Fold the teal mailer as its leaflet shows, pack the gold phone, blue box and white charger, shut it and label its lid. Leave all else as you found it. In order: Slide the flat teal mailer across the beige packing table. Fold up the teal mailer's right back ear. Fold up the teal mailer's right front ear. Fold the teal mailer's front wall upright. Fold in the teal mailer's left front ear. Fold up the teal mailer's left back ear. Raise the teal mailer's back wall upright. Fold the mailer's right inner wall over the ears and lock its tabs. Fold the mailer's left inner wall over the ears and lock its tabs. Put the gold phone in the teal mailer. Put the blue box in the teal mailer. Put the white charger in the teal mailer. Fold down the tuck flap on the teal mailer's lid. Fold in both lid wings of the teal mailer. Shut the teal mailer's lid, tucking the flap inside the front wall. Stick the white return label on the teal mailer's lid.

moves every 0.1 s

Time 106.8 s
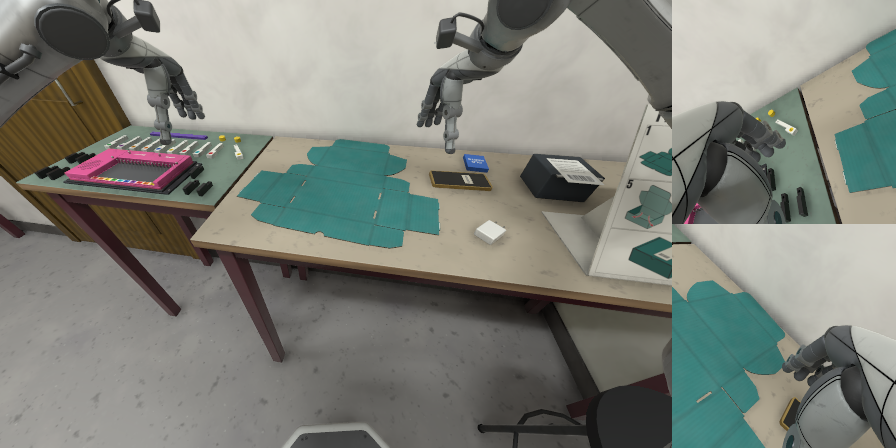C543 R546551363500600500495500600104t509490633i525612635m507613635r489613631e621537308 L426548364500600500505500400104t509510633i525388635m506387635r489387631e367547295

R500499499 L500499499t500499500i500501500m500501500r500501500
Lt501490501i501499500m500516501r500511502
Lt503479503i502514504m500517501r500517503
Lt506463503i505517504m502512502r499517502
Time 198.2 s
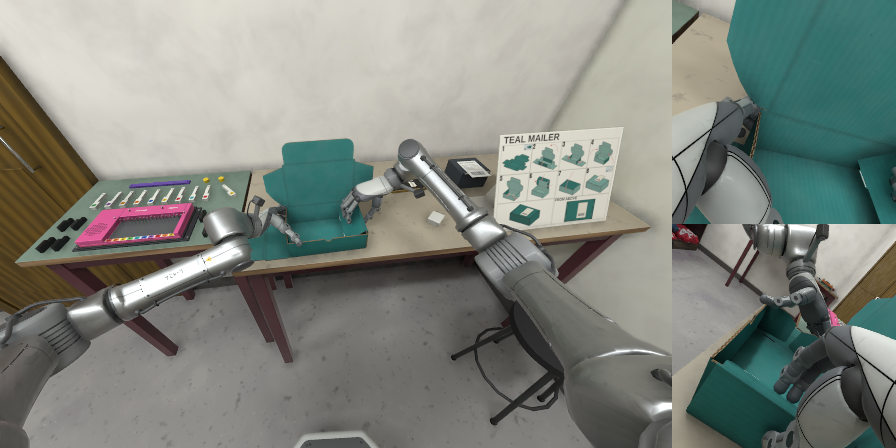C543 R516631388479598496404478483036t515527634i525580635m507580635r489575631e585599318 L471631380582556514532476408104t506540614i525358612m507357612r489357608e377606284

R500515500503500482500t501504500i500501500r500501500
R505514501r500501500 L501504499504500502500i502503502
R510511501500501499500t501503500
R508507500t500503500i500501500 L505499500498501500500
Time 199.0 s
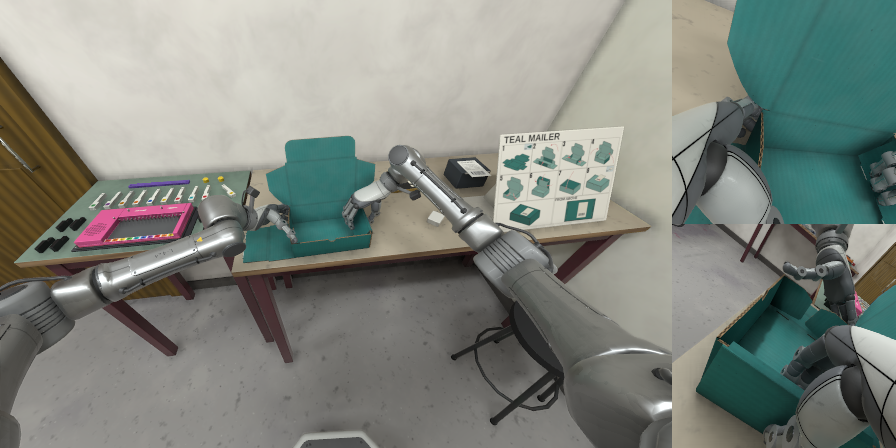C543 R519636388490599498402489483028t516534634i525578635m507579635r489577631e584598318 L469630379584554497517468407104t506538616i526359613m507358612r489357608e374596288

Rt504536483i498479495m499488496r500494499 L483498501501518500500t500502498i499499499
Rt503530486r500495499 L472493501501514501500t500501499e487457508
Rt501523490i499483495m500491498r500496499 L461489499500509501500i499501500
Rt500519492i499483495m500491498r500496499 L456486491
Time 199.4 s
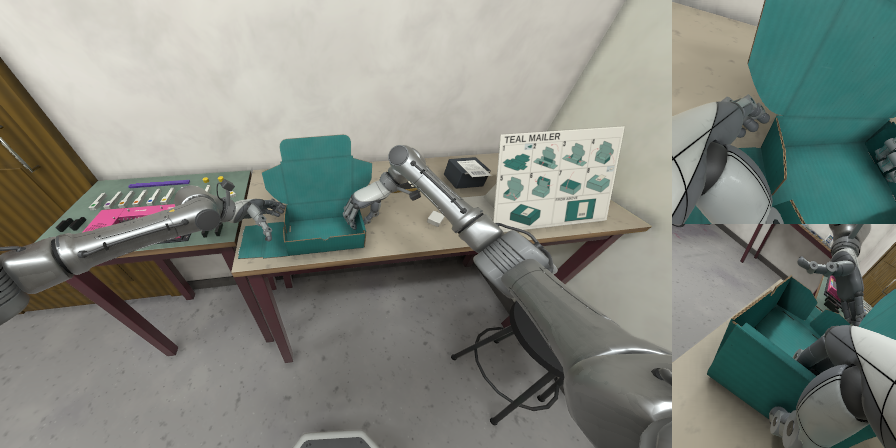C543 R518636388489599498402489483008t518547630i525572634m506572633r489572630e584598318 L455627379582554482500469405104t506539615i525358612m507358612r489357608e367579289

Rt500520491i498482494m500490498 L459485483
Rt500522490i498481494m500490497 L475490485
Rt500523489m500490497 L492496493500500500500
Rt500524489i498481494
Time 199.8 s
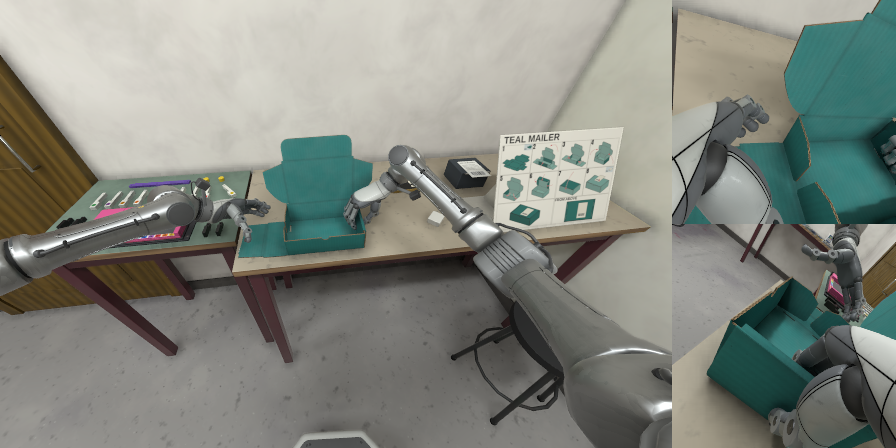C543 R519636388490599498402489483008t518546631i525571634m507570634r489570630e585598319 L447623375582554483500469405104t506539615i525358612m507358612r489357608e361574283

Rt500524488i498480493m499489496r500498500
Rt499524488
Rt499525488r500497500
R501498497t499525488r500497499 L500499498
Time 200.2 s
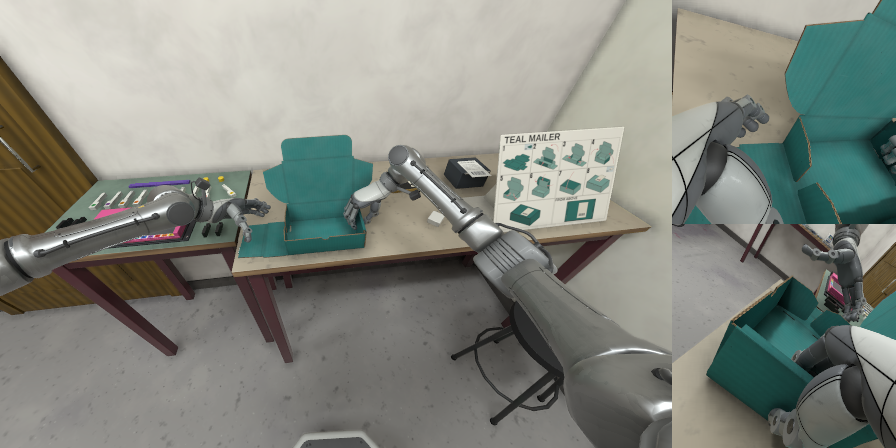C543 R518636388490599498402489483007t518546631i525570634m506570634r489569631e585598318 L447624375582554482500469405104t506539615i525358612m507358612r489357608e361574282

R501498497t499525488r500496499 L500499498
Rt498524488
Rt498524488
Rt498524488
Rt498524488m500490496
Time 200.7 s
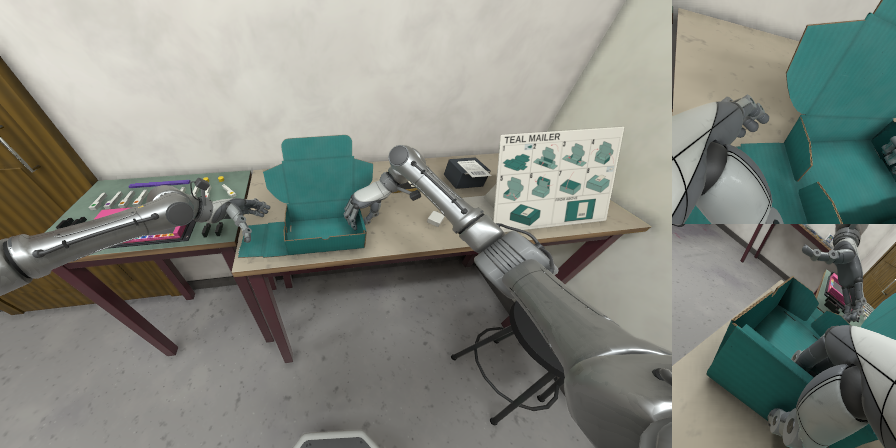C543 R519636388490599498402490483007t518546631i525570634m506569634r488569631e585598318 L446624375582554482500469405104t506539615i525358612m507358612r489357608e361574282

Rt497524488 L500494494502501503500t500498501i500503503m500503503r500504503
Rt497524488 L498484484507504508500t501494504i500506506m500506506r500507507
R501498498500500501500t497524488 L497475476511507511500t501492508i500509509m500509509r500510509
R501498498500500503500t496524488 L496472473513508512500t501490509i500510509m500510509r500510509
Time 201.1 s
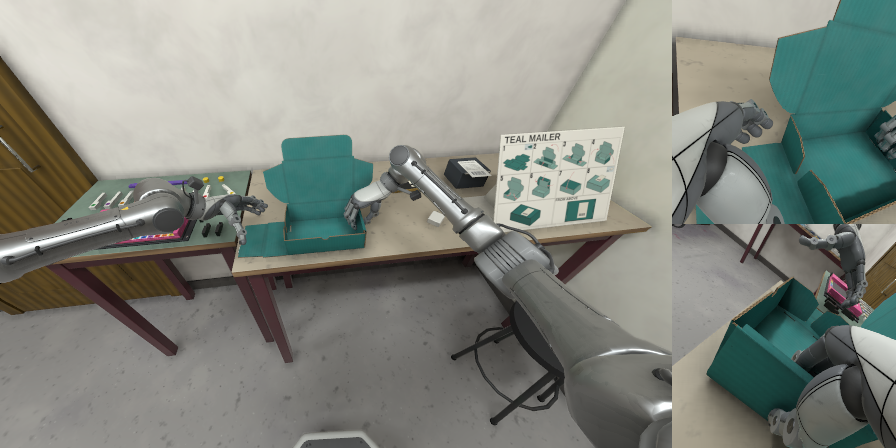C543 R519636387489599498402489483007t518546631i525570634m506569634r488569631e585598318 L445617368573566484497480402104t506532621i524366619m507365620r489366617e357569278

R502499499500500504500t496523489r500496499 L499474475512508512500t501488507i500511509m500511509r500511509
R502499499499500505500t496523489 L507479478512508512500t501488505i500511508m500511508r500511508
R502499500499500505500t496523489 L517483482512508512500i500511508m500511508r500511508
R502500500499500505500t495523489r501496498 L526488485512508512500i500511507m500511507r500511507
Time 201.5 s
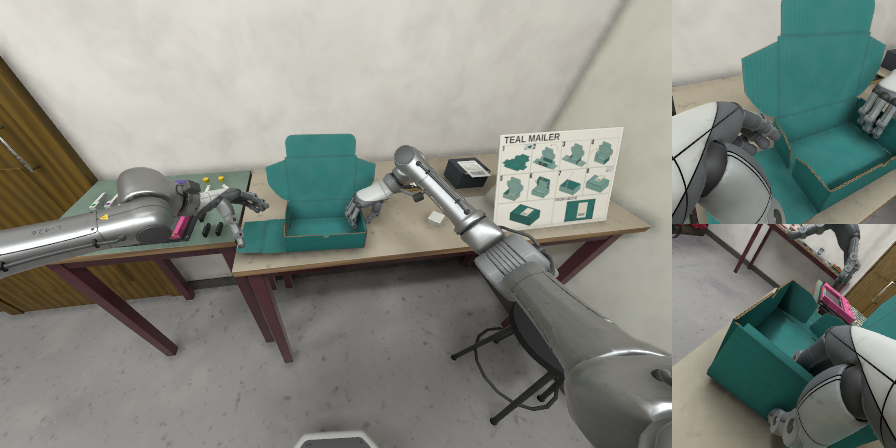C543 R519636388482598497403482483007t518546631i525570634m506569634r488569631e585599318 L448609360558581491488497401104t508518630i524379630m506379631r489379627e354563273

R502500499499500505500t495523489 L536493489512508512500t500498500i500511506m500511506r500511505
R502499499500500505500t495523489 L546499493511508512500t500497501i500511504m500511503r500511503e521519532
R502499499500500505500t494523489 L554502496511508512500t501493504i500511502m500511501r500511501e529523540
R502500499499500505500t494522489 L557503497512508513500t501491505i500509501m500511500r500510500e537525544
